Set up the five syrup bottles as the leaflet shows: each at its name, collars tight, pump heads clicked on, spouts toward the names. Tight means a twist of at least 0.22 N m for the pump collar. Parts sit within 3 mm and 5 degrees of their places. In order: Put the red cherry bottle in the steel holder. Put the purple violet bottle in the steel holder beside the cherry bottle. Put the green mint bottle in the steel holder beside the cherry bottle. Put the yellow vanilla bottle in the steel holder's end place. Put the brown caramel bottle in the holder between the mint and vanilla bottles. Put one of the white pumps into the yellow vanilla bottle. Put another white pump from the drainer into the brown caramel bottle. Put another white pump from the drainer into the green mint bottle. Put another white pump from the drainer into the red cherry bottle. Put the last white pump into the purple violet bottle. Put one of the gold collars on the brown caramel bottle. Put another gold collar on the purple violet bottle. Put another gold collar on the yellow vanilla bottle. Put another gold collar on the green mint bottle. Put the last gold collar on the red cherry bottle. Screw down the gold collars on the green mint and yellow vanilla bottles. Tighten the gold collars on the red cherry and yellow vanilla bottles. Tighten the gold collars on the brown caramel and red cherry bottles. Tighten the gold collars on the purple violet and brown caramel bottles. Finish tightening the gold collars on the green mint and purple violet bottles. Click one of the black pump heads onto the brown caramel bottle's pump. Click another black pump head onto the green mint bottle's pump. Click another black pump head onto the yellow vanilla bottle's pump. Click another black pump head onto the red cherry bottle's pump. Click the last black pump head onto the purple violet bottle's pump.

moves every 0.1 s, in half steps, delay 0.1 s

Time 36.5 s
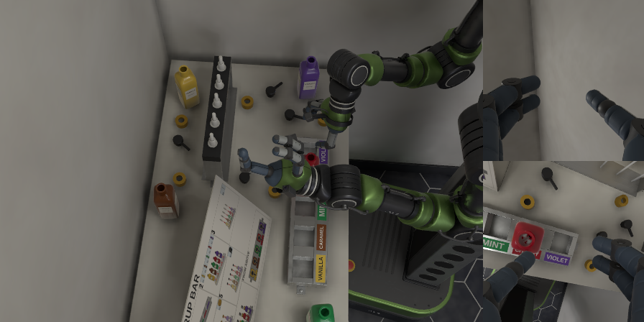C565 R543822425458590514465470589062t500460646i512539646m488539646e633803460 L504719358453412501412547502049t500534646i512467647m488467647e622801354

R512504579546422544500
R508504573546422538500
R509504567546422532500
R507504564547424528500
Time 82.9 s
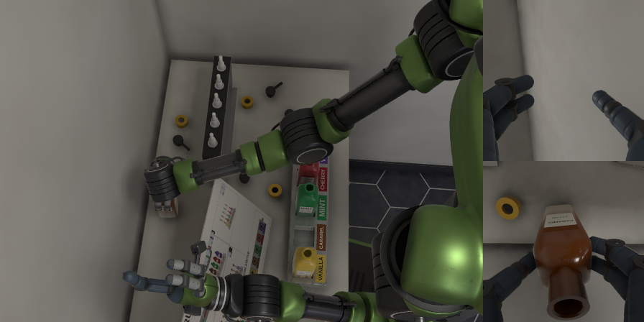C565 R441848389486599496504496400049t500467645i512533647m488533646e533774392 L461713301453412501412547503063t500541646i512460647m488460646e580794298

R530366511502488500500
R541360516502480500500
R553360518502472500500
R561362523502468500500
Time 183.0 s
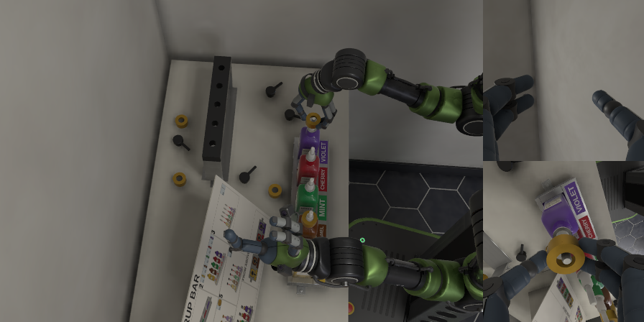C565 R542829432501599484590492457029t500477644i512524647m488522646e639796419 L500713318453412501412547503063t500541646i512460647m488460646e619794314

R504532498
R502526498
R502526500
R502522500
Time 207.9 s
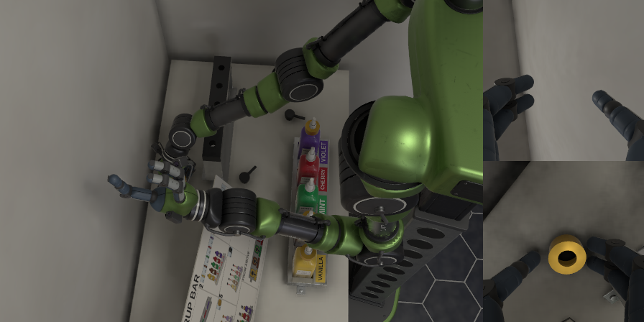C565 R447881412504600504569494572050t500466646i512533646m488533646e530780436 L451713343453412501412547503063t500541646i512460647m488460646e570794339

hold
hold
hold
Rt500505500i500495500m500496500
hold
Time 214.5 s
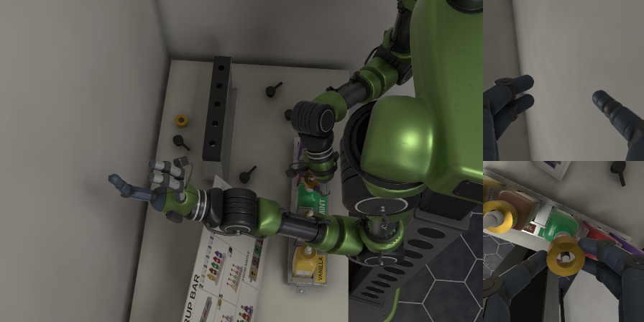C565 R539828387495600506458493591030t500477645i512524646m488523646e595795457 L452713343453412501412547503063t500541646i512460647m488460646e570794339

R502534500
R502528500
R502526500
R502522500
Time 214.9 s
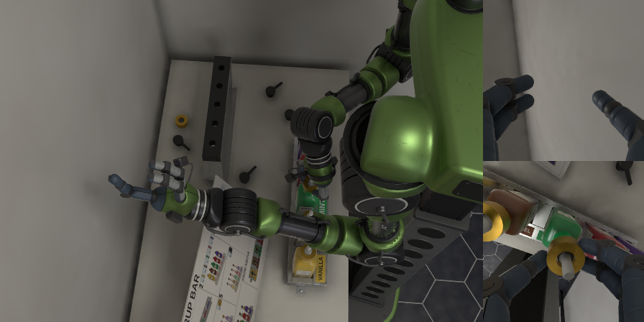C565 R539834387495600505458493591030t500477645i512524646m488523646e596794458 L452713343453412501412547503063t500541646i512460647m488460646e570794339

R502520500
R502512500
hold
Rt500514496i500486496m500487496
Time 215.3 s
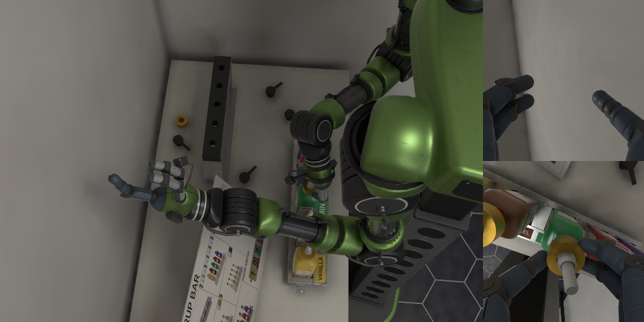C565 R539836387495600505458493591030t500477645i512524646m488524646e596794459 L452713343453412501412547503063t500541646i512460647m488460646e570794339

Rt500517494i500484495m500486495
Rt500519494i500483495m500484495
Rt500520493i500482494
R502504502502520500500
R502504500502558500500m500483494
R500502500502592500500
R500502500500608500500
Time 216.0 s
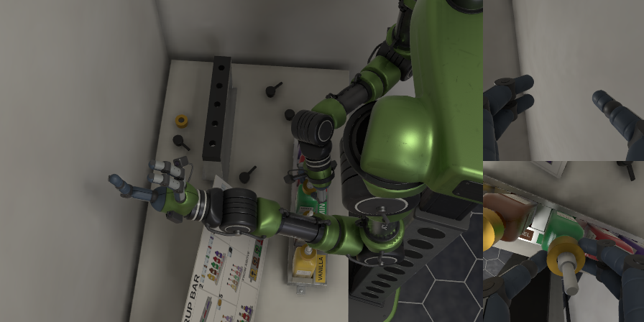C565 R539837387496600507475492596029t500477645i512524646m488523646e598794461 L452713343453412501412547503063t500541646i512460647m488460646e570794339

R500502500498606500500
R502502500498600502500
R502502500500578502500
R502502500500548502500
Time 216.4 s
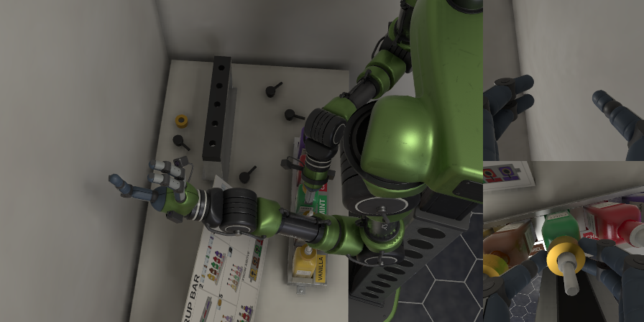C565 R539837387501600507534493594029t500477645i512524646m488523646e598793466 L452713343453412501412547503063t500541646i512460647m488460646e570794339

hold
hold
hold
hold
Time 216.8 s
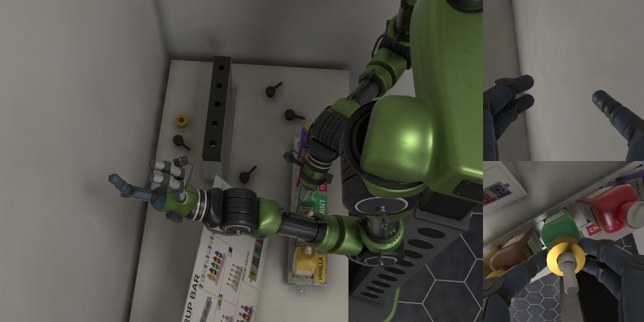C565 R539837387501600507547493588029t500477645i512524646m488523646e598792466 L452713343453412501412547503063t500541646i512460647m488460646e570794339

Rt500510497i500491498m500491498
Rt500499500i500499500m500499500
Rt500499500i500501500m500501500
Rt500498500i500503500m500503500
Rt500497500i500504500m500504500
Rt500493500i500506500m500507500
Rt500493500m500505500
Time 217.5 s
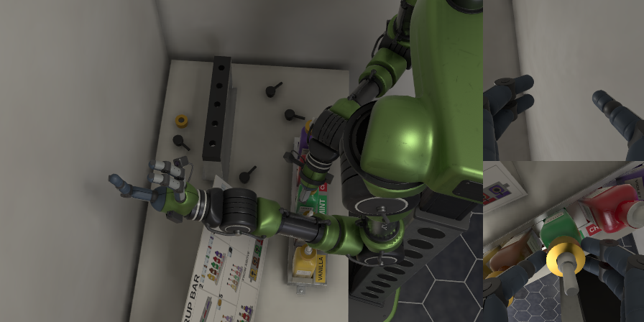C565 R539837387501600507547493588039t500472645i512529647m488528646e598792466 L452713343453412501412547503063t500541646i512460647m488460646e570794339

hold
Ri500501500
hold
R502492500
R502480500
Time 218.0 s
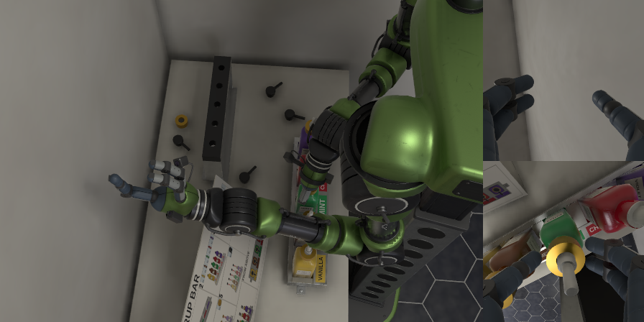C565 R539837387501600507547493588047t500467645i512531646m488531646e598792466 L452713343453412501412547503063t500541646i512460647m488460646e570794339

R502456500
R502428500
R496400502500498500500
R488380507498494500500
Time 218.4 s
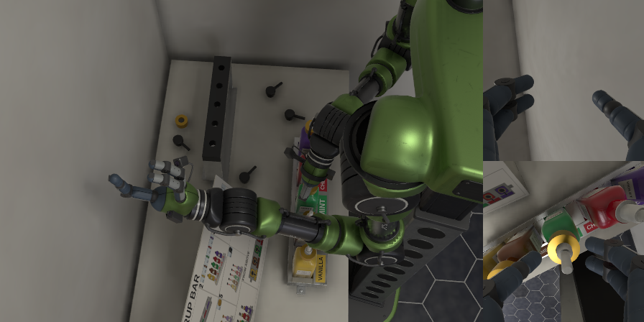C565 R539827387501600507547493588047t500467645i512531646m488531646e597793465 L452713343453412501412547503063t500541646i512460647m488460646e570794339

R471380517494494502500
R451396528492494504500
R428426541488496505500
R406458552484496507500
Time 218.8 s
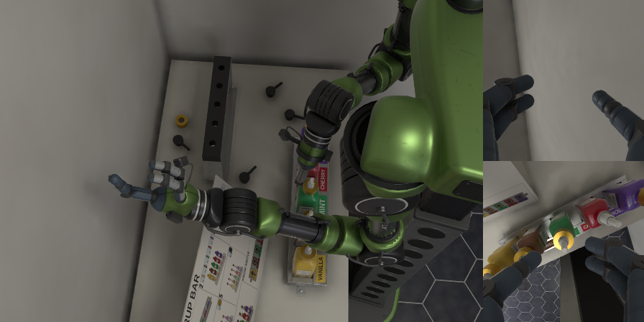C565 R531809391499600502544498590047t500467645i512531646m488531646e595795457 L452713343453412501412547503063t500541646i512460647m488460646e570794339

R391490561482494507500
R385512567480490509500
R385528571478486509500
R389534573477484511500
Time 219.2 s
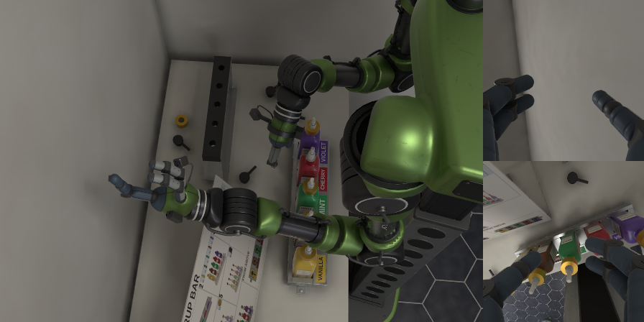C565 R513809401495599490539511592047t500467645i512531646m488531646e593795450 L452713343453412501412547503063t500541646i512460647m488460646e570794339

R392538579480484509500
R398540586482486509500
R406544592486492505500
R414546596490498506500
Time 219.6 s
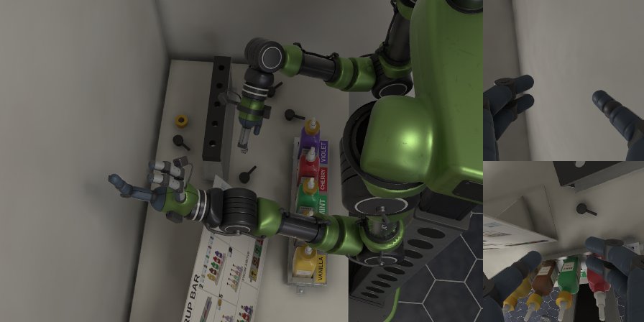C565 R495815415492597478530523592047t500467645i512531646m488531646e585796445 L451713343453412501412547503063t500541646i512460647m488460646e570794339

R418546598494508502500
R418544598500514502500
R414540596504522498500
R410536594510528496500
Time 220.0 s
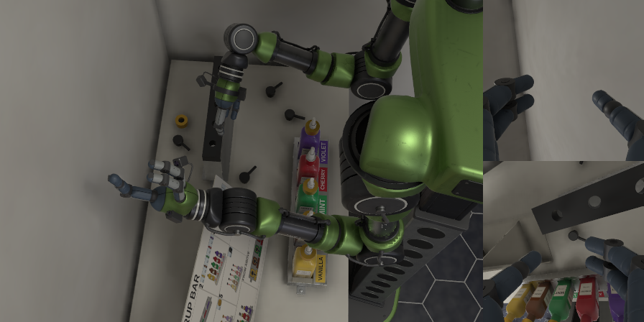C565 R480823431491597476536526590047t500467645i512531646m488531646e574796447 L451713343453412501412547503063t500541646i512460647m488460646e570794339

R404532590514538495500
R402532588518546493500
R402538582519552489500
R407552578521554487500
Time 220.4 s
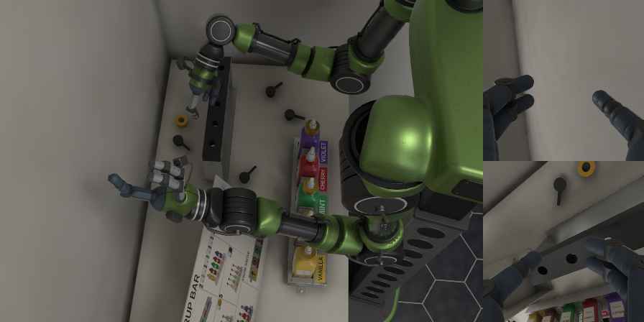C565 R463829447491599486557517580047t500467645i512531646m488531646e561794450 L451713343453412501412547503063t500541646i512460647m488460646e570794339

R415570568519554485500
R427590559519550485500
R442608546517544485500
R456620534515538487500
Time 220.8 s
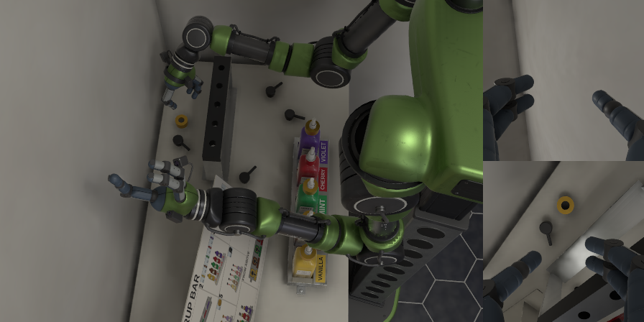C565 R450843458499600497579503561047t500467645i512531646m488531646e549790452 L451713343453412501412547503063t500541646i512460647m488460646e570794339

R471624523513530489500
R483620513508522492500
R494602506506514496500
R498576502
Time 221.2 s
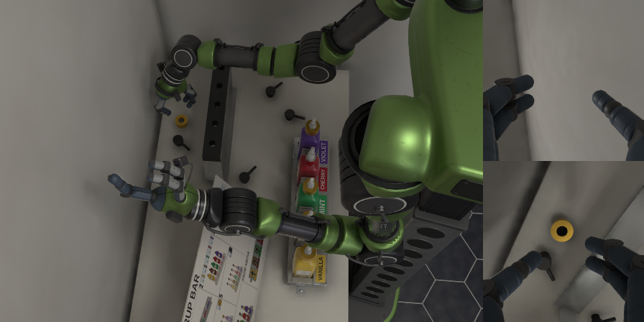C565 R446864461505600502587494549047t500467645i512531646m488531646e541786453 L451713343453412501412547503063t500541646i512460647m488460646e570794339

R502546498
R502522498
hold
hold
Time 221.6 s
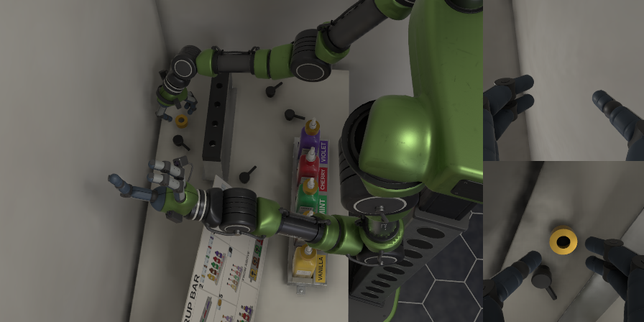C565 R446870461505600503588494548047t500467645i512531646m488531646e539786453 L452713343453412501412547503063t500541646i512460647m488460646e570794339

hold
R502508498
R502520498
R502540498
R500554500
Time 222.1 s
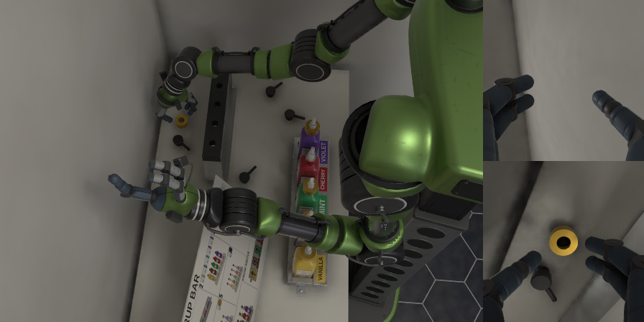C565 R446872461505600503588494548047t500467645i512531646m488531646e538785453 L452713343453412501412547503063t500541646i512460647m488460646e570794339

R500552500
R502542500
R502522500
hold
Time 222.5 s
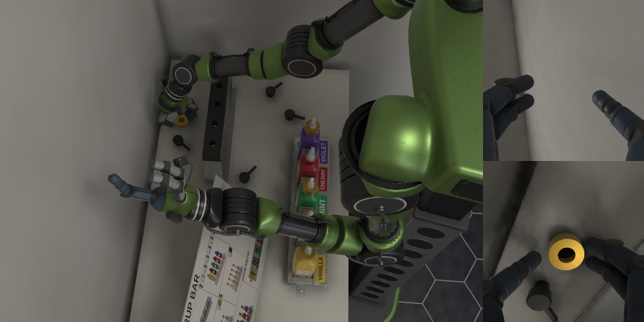C565 R446880461505600503588494548047t500467645i512531646m488531646e533782454 L451713343453412501412547503063t500541646i512460647m488460646e570794339

hold
hold
hold
hold
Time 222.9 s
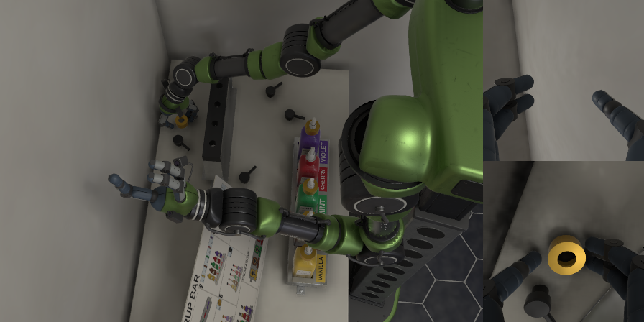C565 R446881461505600503588494548047t500467645i512531646m488531646e533782454 L452713343453412501412547503063t500541646i512460647m488460646e570794339

Rt500504500i500495500m500496500
hold
Rt500504500i500495500
Rt500504500i500495500m500496500
Rt500504500i500495500
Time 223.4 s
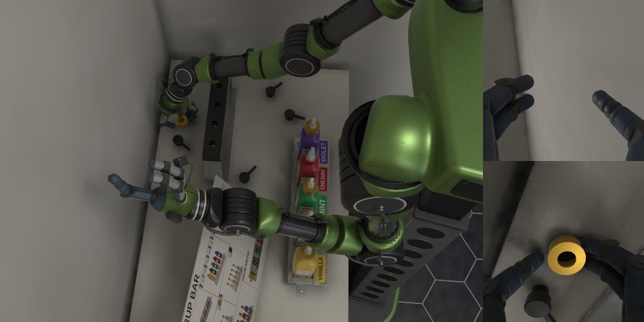C565 R446881461505600503588494548039t500471645i512526646m488528646e533782454 L451713343453412501412547503063t500541646i512460647m488460646e570794339

Rt500504500i500495500m500496500
Rt500504500i500499500m500496500
Rt500499500
Rt500504499i500496499m500498500
Rt500513496i500489497m500492498
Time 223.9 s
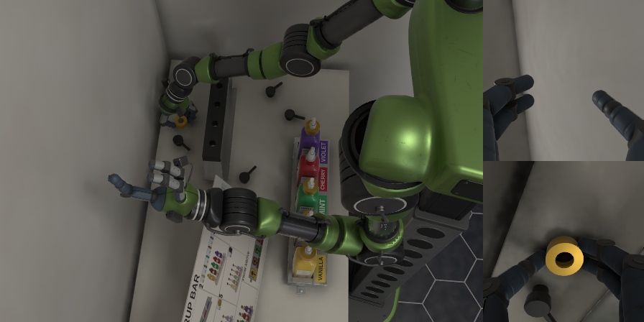C565 R446881461505600503588494548034t500473645i512524647m488524646e533782454 L451713343453412501412547503063t500541646i512460647m488460646e570794339

Rt500516495i500487496m500490497
hold
R502492500t500515495i500487496m500488497
R502480500i500486496
